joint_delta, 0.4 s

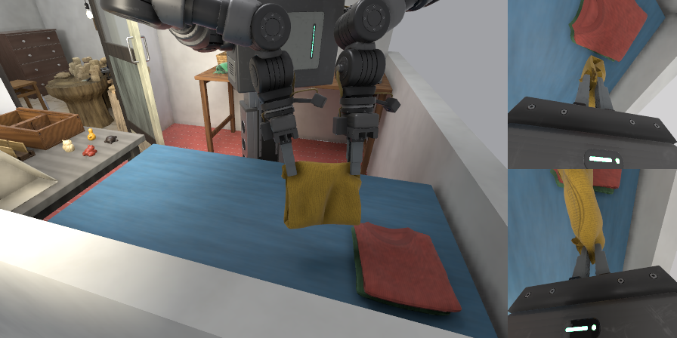R joints 108 27 -110 119 -65 -12 103, 532 -152 214, 35 12 -93, 91 -26 31, 11. L joints 111 -4 -117 90 -60 3 -101, 570 -18 214, 30 -6 -95, 91 -26 31, 11. Torso joints 727. Base. Camera 976 -359 527, -81 22 -54, 27 96 -1

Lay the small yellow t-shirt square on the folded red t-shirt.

R501499500501499499504495 L501501500502500499499495
